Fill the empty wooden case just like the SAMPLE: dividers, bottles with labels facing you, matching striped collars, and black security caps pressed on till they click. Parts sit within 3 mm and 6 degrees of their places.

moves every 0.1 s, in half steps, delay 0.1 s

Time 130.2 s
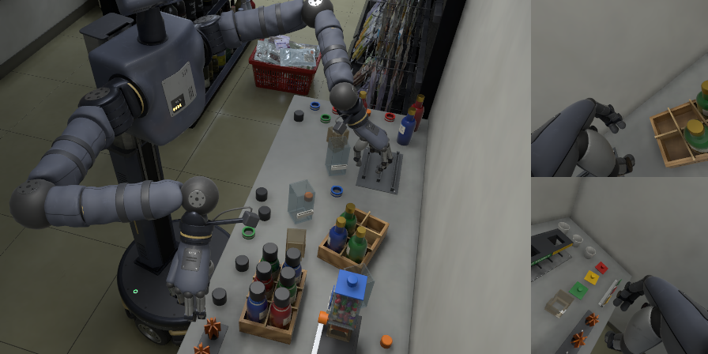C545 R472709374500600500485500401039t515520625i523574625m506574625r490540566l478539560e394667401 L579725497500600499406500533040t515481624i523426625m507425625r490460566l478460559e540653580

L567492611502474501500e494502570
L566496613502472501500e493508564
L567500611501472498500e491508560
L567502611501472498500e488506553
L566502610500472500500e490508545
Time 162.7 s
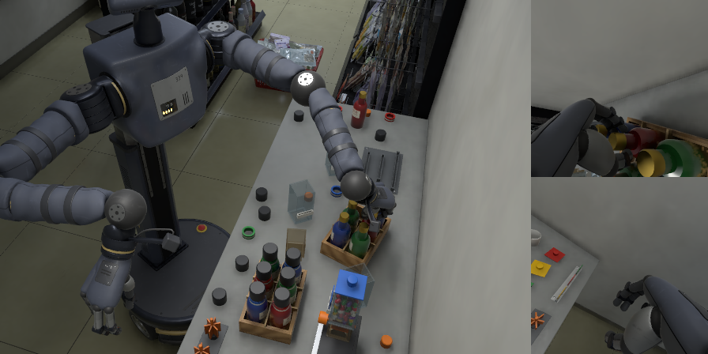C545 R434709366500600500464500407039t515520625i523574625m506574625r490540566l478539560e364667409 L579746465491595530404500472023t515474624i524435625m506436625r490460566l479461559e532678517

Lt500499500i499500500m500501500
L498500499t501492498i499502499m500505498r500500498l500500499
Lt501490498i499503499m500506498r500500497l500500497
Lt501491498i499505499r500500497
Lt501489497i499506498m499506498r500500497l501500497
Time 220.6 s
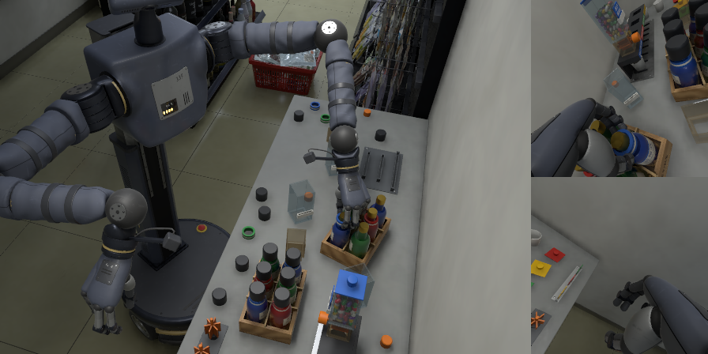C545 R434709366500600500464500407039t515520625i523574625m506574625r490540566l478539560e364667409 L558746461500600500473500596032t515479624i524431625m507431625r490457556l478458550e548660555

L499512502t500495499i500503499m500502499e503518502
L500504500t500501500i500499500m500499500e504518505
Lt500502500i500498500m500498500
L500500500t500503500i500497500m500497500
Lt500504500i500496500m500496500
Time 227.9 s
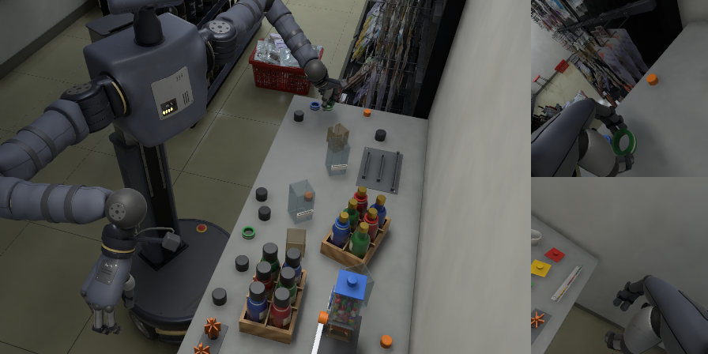C545 R434709367500600500464500407039t515520625i523574625m506574625r490540566l478539560e364667409 L565759615501600500443500418032t515478624i524431625m507430625r490460559l479460553e501672646

L544442406502514501500
L544452396502516501500
L541460394500518500500r500498499l500499499
L534468399500516500500
L528474407500514500500
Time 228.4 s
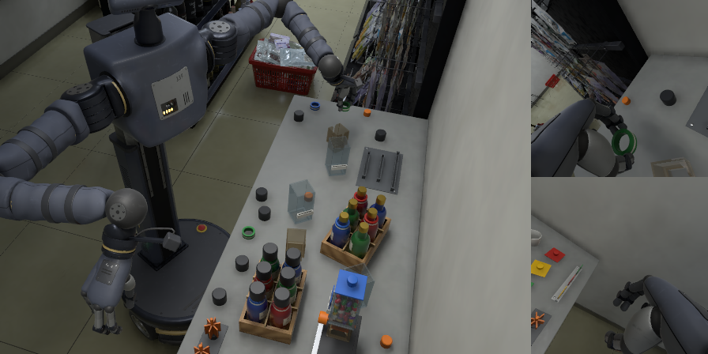C545 R434709366500600500464500407039t515520625i523574625m506574625r490540566l478539560e364667409 L576743590500600501432501427032t515478624i524431625m507430625r490459557l478459551e517674637

L522480422498512499500
L515484432498512499500
L515484419500514500500
L515482402500516500500
Re499500502 L515484387500516500500e557492423
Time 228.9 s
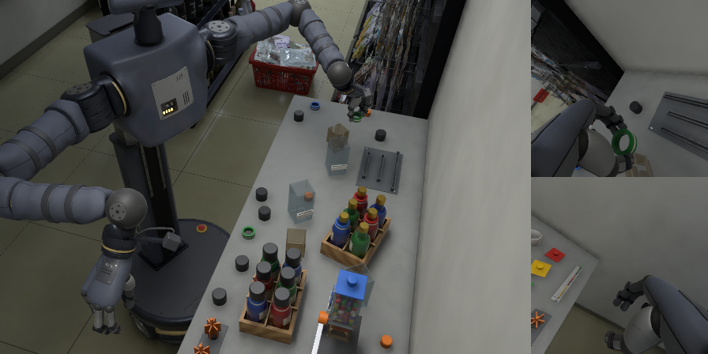C545 R434709367500600500464500407039t515520625i523574625m506574625r490540566l478539560e364667409 L581738567501600500423501436032t515478624i524431625m507430625r490457556l478458551e531676624

L510484381500518500500e555486414
L504484379500520500500e547486408
L496490380500520500500e543494407
L491490380498518499500e536500407
L485492378497518500500e528496404
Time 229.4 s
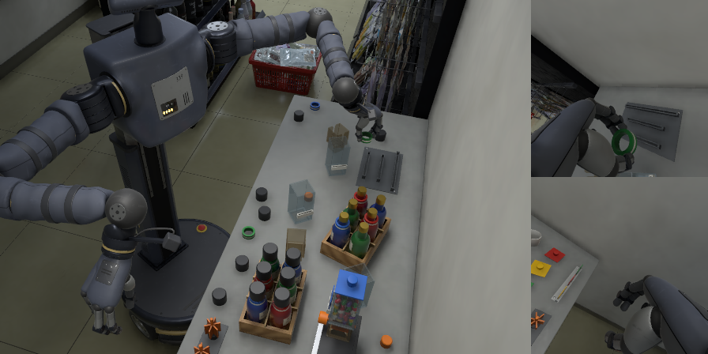C545 R434709366500600500464500407039t515520625i523574625m506574625r490540566l478539560e364667409 L583734534500600501413501451032t515478624i524431625m507430625r490457556l478458551e546673600

L480496379500520500500
L476496381500520500500
L469498383498518499500
L464500387498518499500e502500402
L462502393500516500500e496496408
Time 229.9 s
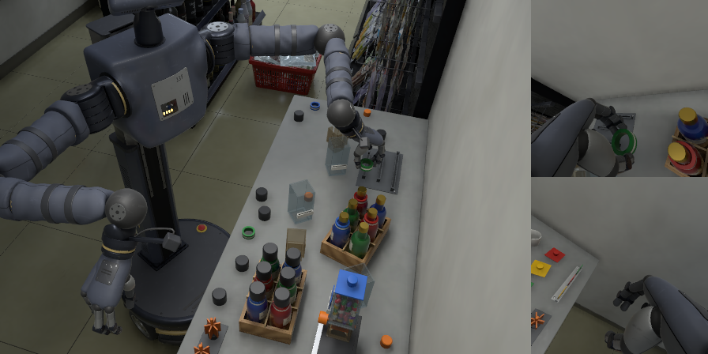C545 R434709366500600500464500407039t515520625i523574625m506574625r490540566l478539560e364667409 L577732500500600500406501467032t515478624i524431625m507430625r490457556l478458551e551673572

L462504403500516500500
L466506421498512499500
L472508440497510500500t503482496r499499500
L483512463
L490510480500504500500
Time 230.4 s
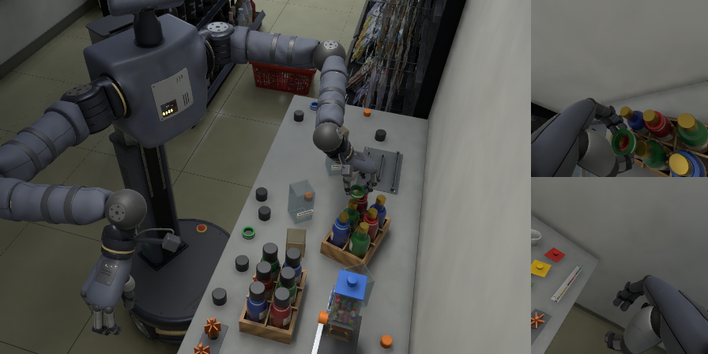C545 R434709366500600500464500407039t515520625i523574625m506574625r490540566l478539560e364668409 L568734476500600500402500480032t516478624i524431625m507430625r490457556l478458551e549674551

L494506491
hold
hold
hold
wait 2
L502500501
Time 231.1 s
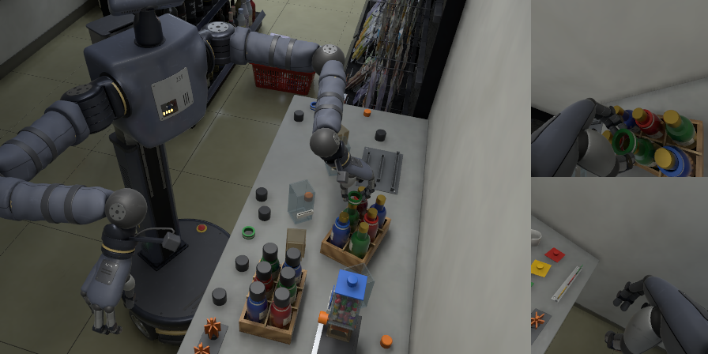C545 R434709366500600500464500407039t515520625i523574625m506574625r490540566l478539560e364668409 L566735473500600500402500481032t517478625i524431625m507431625r490457556l478458551e548676548

hold
Lt500481496m499508498
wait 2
L498518503
L496536505
L498548503e498520499
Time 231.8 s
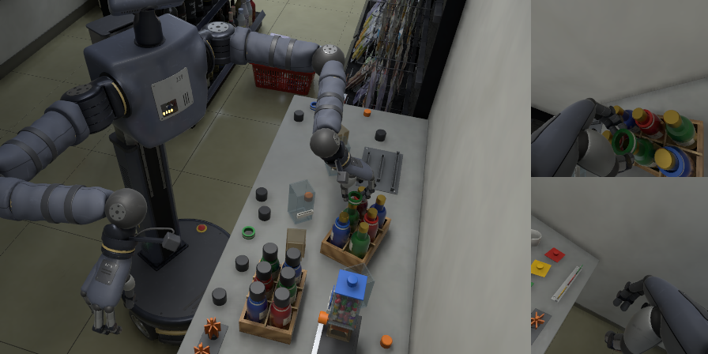C545 R434709366500600500464500407039t515520625i523574625m506574625r490540566l478539560e364668409 L566737473500600500402500481032t516478625i524431626m506430626r490457556l478458551e548676548

L499552502e498516493
L500540500e498514493
L500524500t501486497i499507498m500507498
L498510499t500495499i500502499m500502499
L499506502t500501500i500499500m500499500
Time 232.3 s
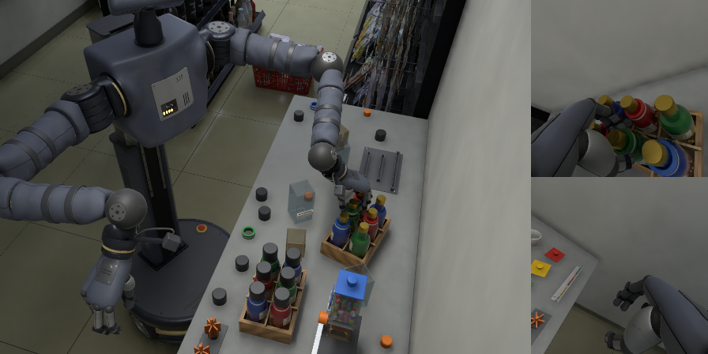C545 R434709366500600500464500407039t515520625i523574625m506574625r490540566l478539560e364667409 L566748474500600500402500481033t516478625i524431626m506430626r490457556l478458551e548681548

Lt500502500i500498500m500498500
L500500500t500503500i500497500m500497500
Lt500504500i500496500m500496500
Lt500506500i500492500m500493500r500502503l501502504
Lr500501503l500501503
